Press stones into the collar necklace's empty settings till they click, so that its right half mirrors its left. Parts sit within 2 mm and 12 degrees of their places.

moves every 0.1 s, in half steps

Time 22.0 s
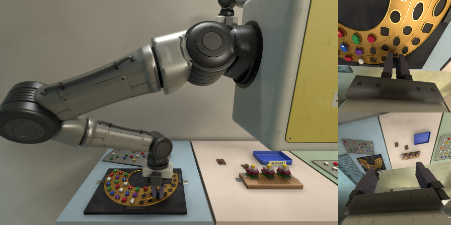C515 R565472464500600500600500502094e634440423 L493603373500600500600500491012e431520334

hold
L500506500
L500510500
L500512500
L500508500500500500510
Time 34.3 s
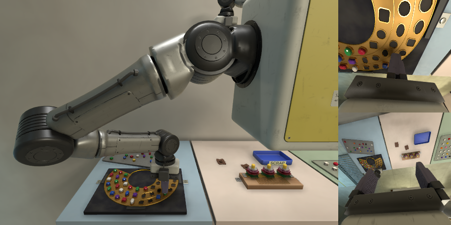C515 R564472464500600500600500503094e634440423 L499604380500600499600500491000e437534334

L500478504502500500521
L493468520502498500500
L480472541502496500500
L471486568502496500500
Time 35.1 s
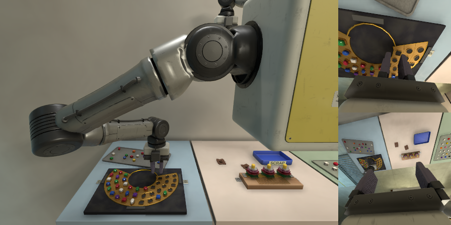C515 R565472464500600500600500502094e634440423 L489598404500600500600500496021e437534343

L461500594502494502500
L463502596502494502500
L463504596500494500500
L461504594500494500500
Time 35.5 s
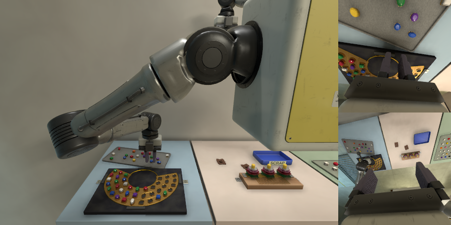C515 R565472464500600500600500502094e634440423 L481599424500600500600500500021e441541354

L461506594
L461508594502496502500
L463508594502494502500
L464510586500494500500
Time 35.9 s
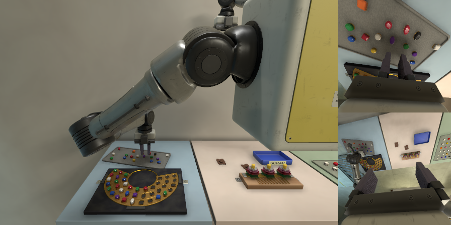C515 R565472464500600500600500503094e634440423 L472600444500600500600500504021e448546367

L468510576500494500500
L475512557
L484514537502496502500
L493518516
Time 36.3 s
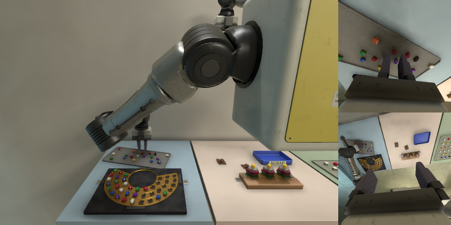C515 R565472464500600500600500502094e634440423 L467602457501600500600499508021e454547377

L498520504
L500514500
hold
hold
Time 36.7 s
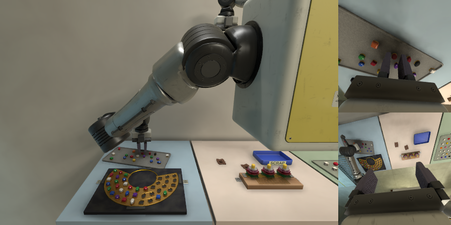C515 R565472464500600500600500503094e634440423 L466605458500600501600500508021e455548377

hold
L500510500500504500500
L500520500500506500500
L500520500
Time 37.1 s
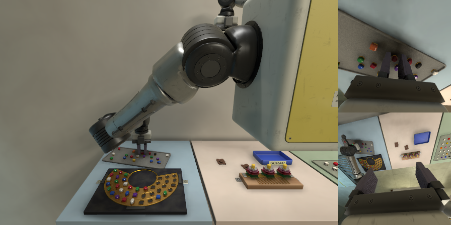C515 R565472464500600500600500502094e634440423 L466608458500600501600500506021e455549378

L500512500500502500500
hold
hold
L500500500500500500479
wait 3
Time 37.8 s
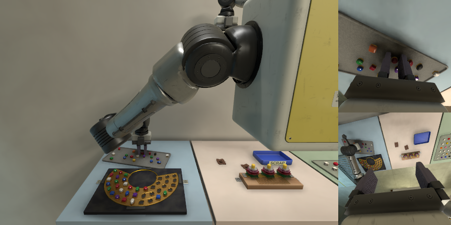C515 R565472464500600500600500502094e634440423 L466609458500600501600500505021e456549378

hold
hold
hold
hold
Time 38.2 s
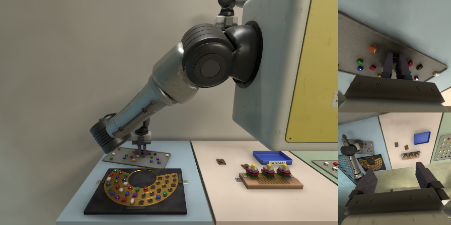C515 R565472464500600500600500502094e634440423 L466609458500600501600500505013e456549378

L500482500
L502464496500502500500
L511460481500508500500
L522470461500516500500
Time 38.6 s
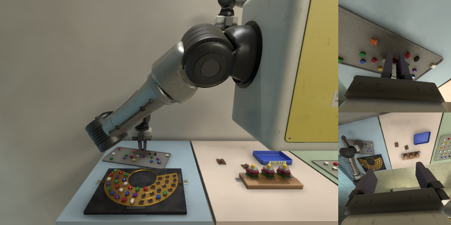C515 R565472464500600500600500503094e634440423 L468602455500600501600500501013e453547376

L539478436500524500500
L550480419498528500500
L556484411498528500500
L556488409498528500500
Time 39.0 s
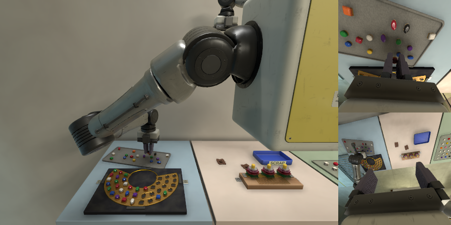C515 R565472464500600500600500503094e634440423 L479598438499600501598501481013e447545365

L558494409500530498500
L558496409500530498500
L556500409498530500500
L556504411498528500500
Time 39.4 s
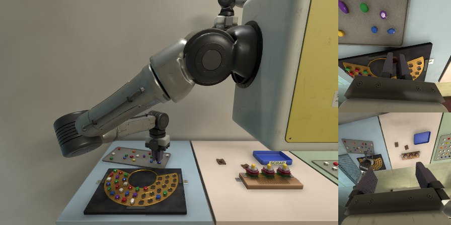C515 R565472464500600500600500502094e634440423 L491597419499600500592501460013e442541356

L552508417500528498500
L544512426500528498500
L533514444500524500500
L522518465500516500500
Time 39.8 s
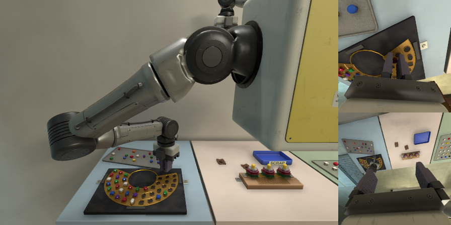C515 R565472464500600500600500502094e634440423 L500600405500600501583500444013e441540350

L513520483
L504520496498502500500
L500512500
hold
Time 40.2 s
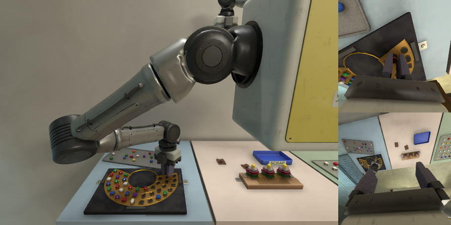C515 R565472464500600500600500502094e634440423 L501603404500600500582500442013e442542349

hold
L500506500
L500512500
L500512500
L500508500502500500510
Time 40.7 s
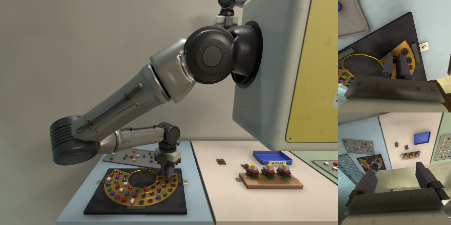C515 R565472464500600500600500503094e634440423 L501605404500600500582500442013e442543349

L500504500502500500504
L500502500500500500500
hold
hold
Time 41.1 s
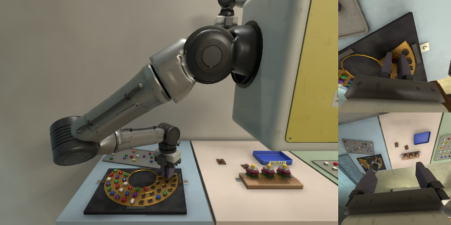C515 R565472464500600500600500502094e634440423 L500605404500600500582500442017e442543349

hold
L500498500
L500488500
L500480500
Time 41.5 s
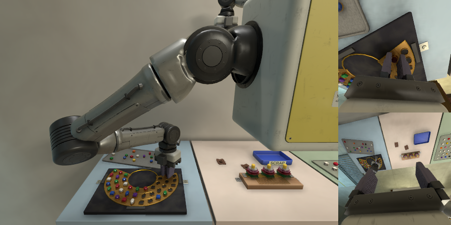C515 R565472464500600500600500502094e634440423 L501604404500600500582500442017e442543349

L500484500
hold
hold
L500500500500500500483
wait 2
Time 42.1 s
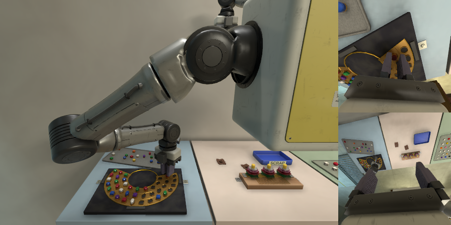C515 R565472464500600500600500502094e634440423 L501603404500600500582500442017e442542349

hold
hold
hold
L498502500
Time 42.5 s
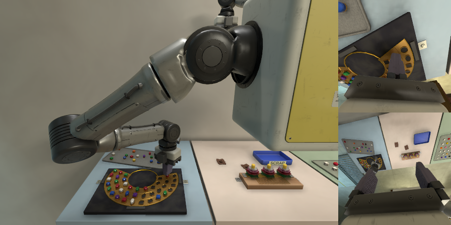C515 R565472464500600500600500502094e634440423 L501603404500600500582500442000e441542349

L500508500
L500514500
L500518500
L500522500
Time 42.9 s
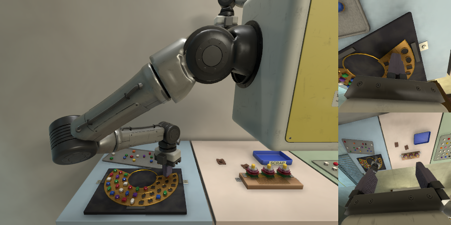C515 R565472464500600500600500503094e634440423 L501604404500600500582500442000e442542349

L500526500
L500530500
L500532500
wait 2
L500502500
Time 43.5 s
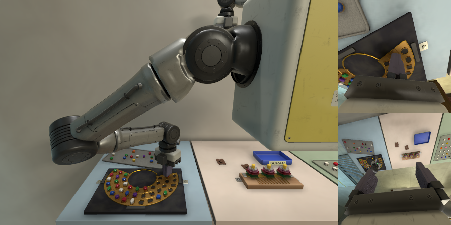C515 R565472464500600500600500502094e634440423 L500604404500600500582500442000e442543349

L498478502500500500521
L489466519502504500500
L476470539502508500500
L465484564500512500500
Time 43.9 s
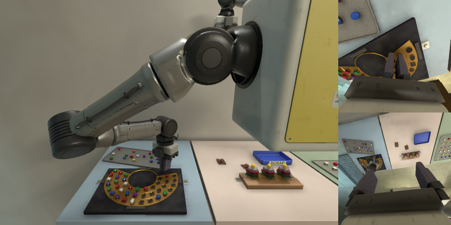C515 R565472464500600500600500503094e634440423 L497599409500600500579500439013e440540351

L458494578500514500500
L452502586500516500500
L450506587500516500500
L454510580500514500500
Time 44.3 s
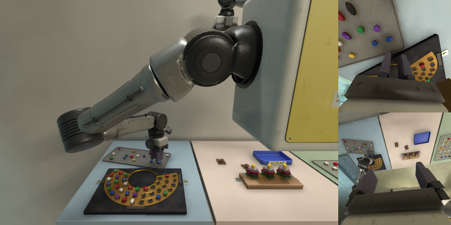C515 R565472464500600500600500502094e634440423 L487599427500600500572500430021e442540359

L461514570500514500500
L471518554502512502500
L482518535502508502500
L491520516
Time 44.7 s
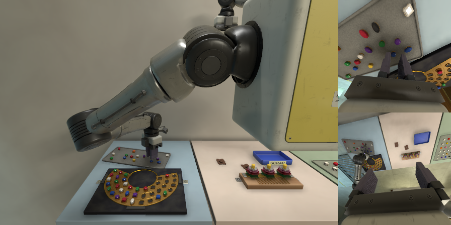C515 R565472464500600500600500502094e634440423 L481603438500600500566500425021e445542365

L496520504
L500512500500500500500
hold
L500500500
hold
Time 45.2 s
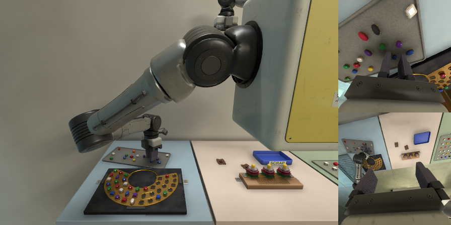C515 R565472464500600500600500503094e634440423 L481605438500600500566500425021e446543366

L500502500
L500512500500504500500
L500520500500506500500
L500518498
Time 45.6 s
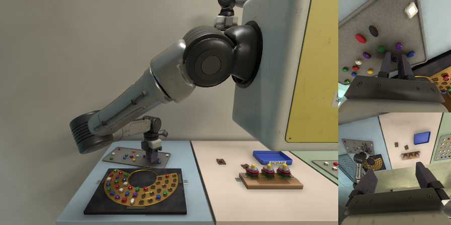C515 R565472464500600500600500502094e634440423 L481608438500600500564500423021e446544366

L500512500
hold
hold
L500500500500500500479
hold
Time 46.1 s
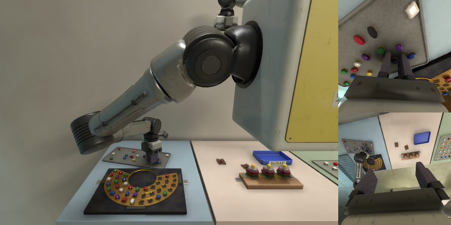C515 R565472464500600500600500502094e634440423 L481609438500600500564500423021e447545366

hold
hold
hold
hold
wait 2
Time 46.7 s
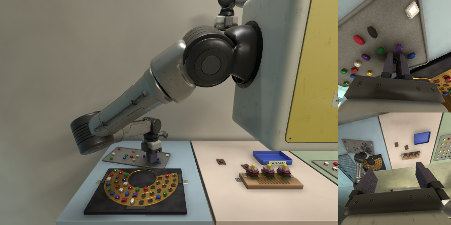C515 R565472464500600500600500502094e634440423 L481609438500600500564500423013e447545366

L500482500
L502464496
L507460482500498500500
L516468461500494500500
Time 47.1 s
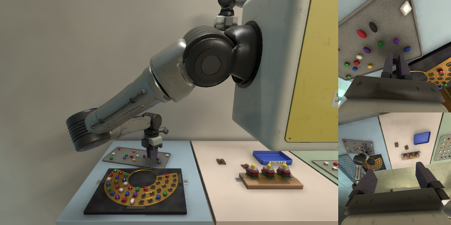C515 R565472464500600500600500503094e634440423 L482602435500600500565500424013e445542365

L527476437500490500500
L532480420500490500500
L536486412500490498500
L538490412498488498500
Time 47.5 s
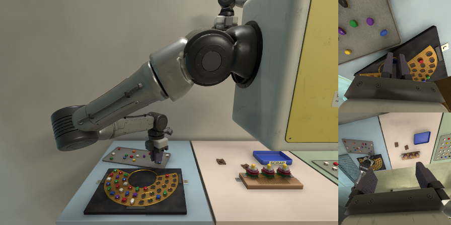C515 R565472464500600500600500503094e634440423 L489598418500600501571500430013e440537356

L538494412498488500500
L536496412500488500500
L536500410500490500500
L536502412498490500500
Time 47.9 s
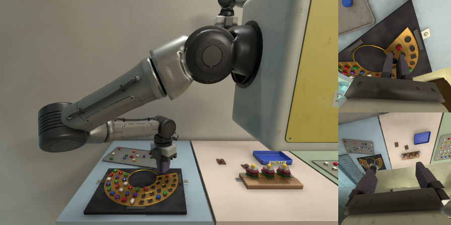C515 R565472464500600500600500503094e634440423 L497598399500600501577501436013e437534348

L534506420498488500500
L531512430500488498500
L523516447500492498500
L514518463500494500500
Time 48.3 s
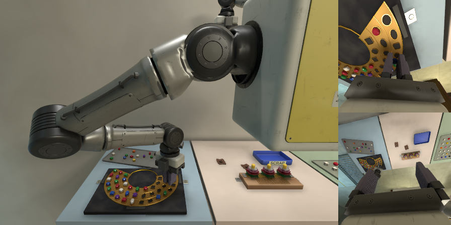C515 R565472464500600500600500502094e634440423 L503600386500600500581500442013e437534342

L507520484
L502520496
L500514500
hold
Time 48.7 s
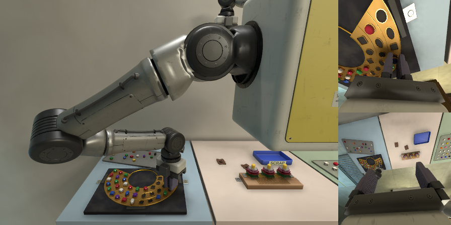C515 R565472464500600500600500502094e634440423 L504604384500600500582500442013e438536340

hold
hold
L498504502
L498508502
L500510500
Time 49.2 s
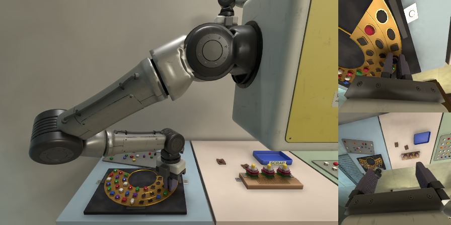C515 R565472464500600500600500503094e634440423 L503605385500600500582500442013e438537340

L502508500500500500510
L500506500500500500504
hold
hold
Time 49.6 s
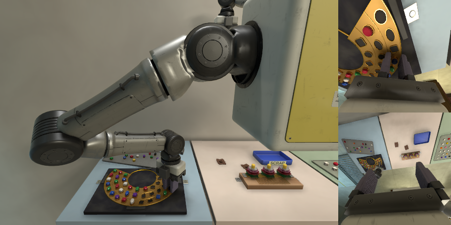C515 R565472464500600500600500502094e634440423 L504606385500600500582500442023e438537340

L500498500
L500488500
L500480500
L500484500
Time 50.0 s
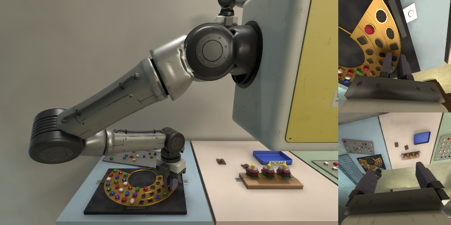C515 R565472464500600500600500502094e634440423 L504603385500600500582500442017e438536340

hold
hold
L500500500500500500483
hold
hold
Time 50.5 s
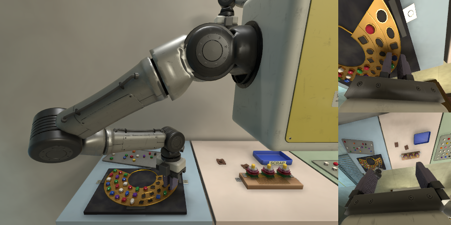C515 R565472464500600500600500502094e634440423 L504603385500600500582500442014e438536341

hold
hold
hold
hold
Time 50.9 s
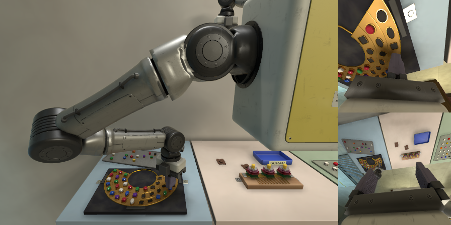C515 R565472464500600500600500502094e634440423 L504603385500600500582500442000e438536341

L500506500
L500514500
L500520500
L500524500
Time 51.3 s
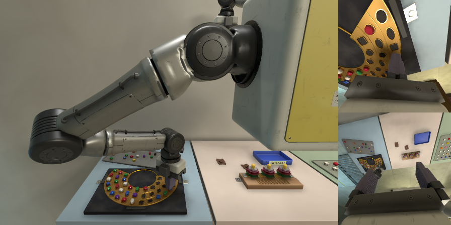C515 R564472464500600500600500503094e634440423 L503604385500600500582500442000e438537340

L500528500
L502530500
L502532500
hold
hold
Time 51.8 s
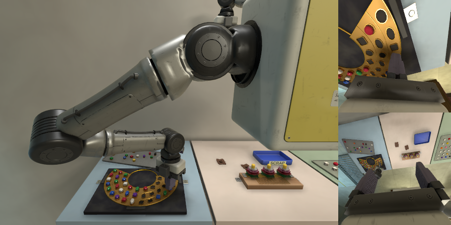C515 R564472464500600500600500503094e634440423 L503604385500600500582500442000e438537340

L502502500
L500478504500500500521
L493468522
L480472545
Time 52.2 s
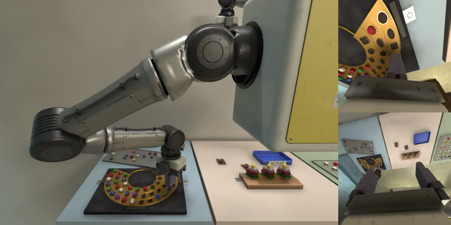C515 R565472464500600500600500502094e634440423 L503601386500600500582500442000e437535342

L472484573
L467492596500498500500
L463496604
L461500606
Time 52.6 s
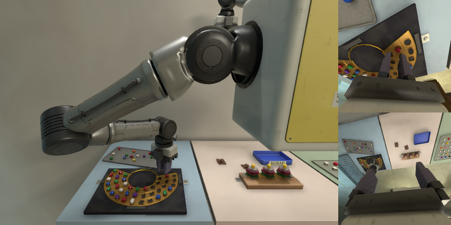C515 R565472464500600500600500502094e634440423 L496598405500600500582500443021e438536349

L461502604
L463504604502498500500
L461506604
L461510604
